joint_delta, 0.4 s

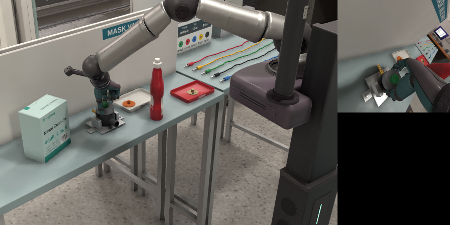R joints -58 74 -12 57 -29 61 119, 519 404 970, 0 0 -100, 67 -74 0, 55, tips 12 11 124, 25 81 125, 6 82 125, -10 43 56, -22 42 51. Torso joints 889. Base. Camera -785 1077 1784, 70 -51 -50, -58 -81 3

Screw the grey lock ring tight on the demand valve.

R501503500493504509505515t501489499i500511500m501511500r500500501l501499501
